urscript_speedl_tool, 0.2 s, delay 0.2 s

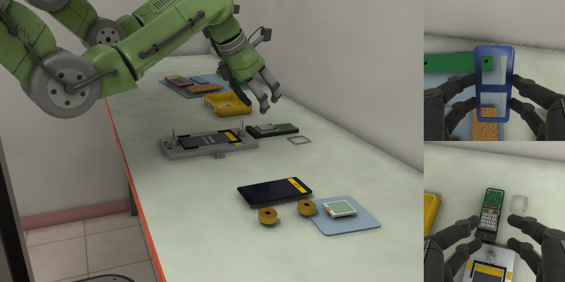R 113 256 801, 45 84 32, 55 2 -84, 35, tips 18 -26 147, 18 25 147, -18 26 147, -18 -26 146. L 70 238 1196, 44 85 29, 46 6 -88, 41, tips 19 27 146, 18 -30 146, -18 -30 146, -18 28 146. Base. Camera 353, 1 41 91, 100 -1 0

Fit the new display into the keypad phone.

speedl(in_tool([-0.046, 0.227, -0.022, -0.20, 0.03, 0.15]), a=5) # right
rq_move(184) # right
set_thumb([0.000, 0.000, 0.000]) # right
set_index([0.000, 0.000, 0.000]) # right
set_middle([0.000, 0.000, 0.000]) # right
set_ring([0.000, 0.000, 0.000]) # right
speedl(in_tool([0.000, 0.000, 0.000, 0.00, 0.00, 0.00]), a=5) # left
rq_move(202) # left
set_thumb([0.000, 0.000, 0.000]) # left
set_index([0.000, 0.000, 0.000]) # left
set_middle([0.000, 0.000, 0.000]) # left
set_ring([0.000, 0.000, 0.000]) # left
set_base([0.000, 0.000, 0.00])
